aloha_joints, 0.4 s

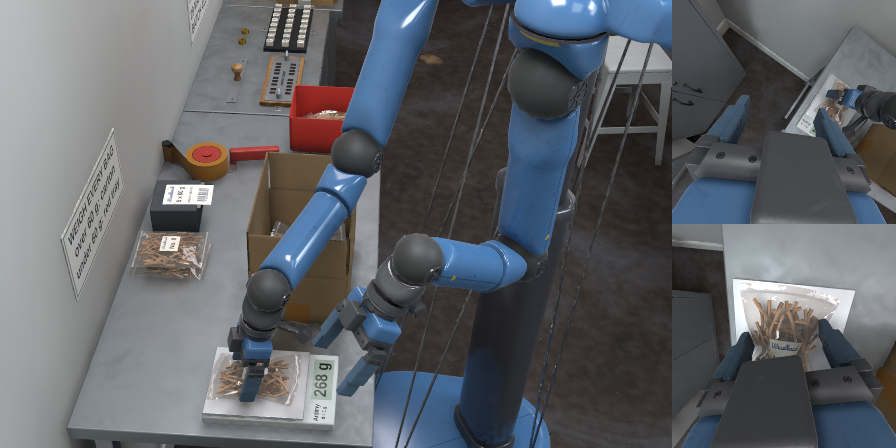R joints -37 28 47 -11 -66 49, 535 77 858, 24 -4 -97, -16 -99 0, 94. L joints 21 -11 136 11 -92 -16, 441 305 1102, 57 1 -82, 1 -100 0, 94. Torso joints 829. Base. Camera 773 1099 2112, -29 -71 -64, -93 36 2
[0.358, -0.184, 2.380, 0.197, -1.613, -0.284, 1.00, -0.643, 0.492, 0.825, -0.190, -1.152, 0.863, 1.00, 0.829, 0.000, 0.000, 0.000]

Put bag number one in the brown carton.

[0.359, -0.184, 2.379, 0.198, -1.614, -0.285, 1.00, -0.644, 0.491, 0.824, -0.192, -1.151, 0.865, 0.89, 0.829, 0.000, 0.000, 0.000]
